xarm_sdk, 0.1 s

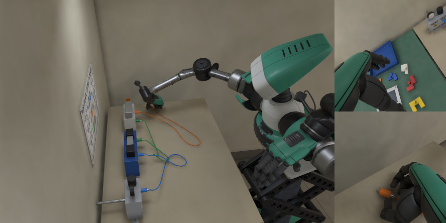R 518 -587 11, 18 -37 -91, -90 -43 0, 13, tips 17 27 107, 18 66 108, 7 44 74, -10 40 66, -22 39 59. L 357 401 377, 0 0 -100, -100 0 0, 96, tips 15 12 123, 21 -106 124, 4 -106 125, -13 -107 122, -28 -104 102. Base. Camera 752 881 939, -18 -82 -54, -97 23 -3
right.set_servo_cartesian([517.8, -586.7, 11.1, 180.0, -24.4, -64.6])
right.set_gripper_position(112)
right.move_thumb(17.2, 27.3, 106.7)
right.move_index(17.5, 66.1, 108.1)
right.move_middle(6.6, 43.8, 73.7)
right.move_ring(-9.6, 40.2, 65.8)
right.move_little(-21.7, 39.3, 59.2)
left.set_servo_cartesian([356.7, 401.5, 377.4, 180.0, 0.0, -90.0])
left.set_gripper_position(850)
left.move_thumb(15.0, 12.0, 123.1)
left.move_index(21.1, -105.7, 124.2)
left.move_middle(4.0, -106.2, 125.3)
left.move_ring(-12.6, -106.9, 121.5)
left.move_little(-28.2, -104.4, 102.2)
base.move(0.0, 0.0, 0.0)

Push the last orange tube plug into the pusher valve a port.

right.set_servo_cartesian([519.3, -591.5, 2.8, 180.0, -24.4, -64.6])
right.move_thumb(17.1, 27.1, 106.7)
right.move_middle(6.6, 44.0, 73.5)
right.move_ring(-9.6, 40.3, 65.9)
right.move_little(-21.5, 39.3, 59.2)
left.set_servo_cartesian([356.7, 401.7, 377.4, 180.0, 0.0, -90.0])
base.move(0.1, 0.0, 0.0)
